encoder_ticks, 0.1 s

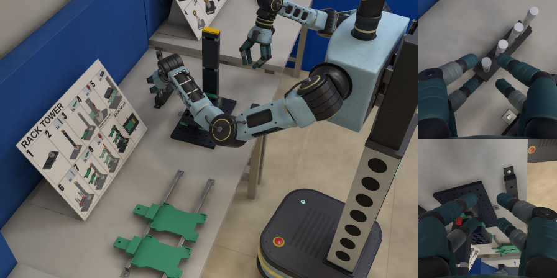R joints 44 36 -39 118 -107 101 66, 422 -88 155, 3 37 -93, -100 8 0, 22, tips 19 -19 131, 19 19 131, -19 20 131, -19 -20 131. L joints 49 21 -37 72 48 -66 79, 674 128 90, 50 -36 -79, -59 -81 0, 22, tips 18 19 131, 19 -19 131, -19 -19 131, -19 19 131. Torso joints 620. Base. Camera -171 1162 1117, 38 -61 -70, -85 -53 0
2547,2459,1602,3388,831,3193,2796,22,19,-19,131,19,19,131,-19,20,131,-19,-20,131,2600,2288,1632,2862,2597,1294,2942,22,18,19,131,19,-19,131,-19,-19,131,-19,19,131,620,0,0,2048

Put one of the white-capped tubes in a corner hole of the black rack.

2547,2459,1602,3388,832,3193,2796,22,19,-19,131,19,19,130,-19,20,131,-19,-20,131,2591,2282,1630,2844,2594,1315,2931,22,18,19,131,19,-19,132,-19,-19,131,-19,20,131,620,0,0,2048
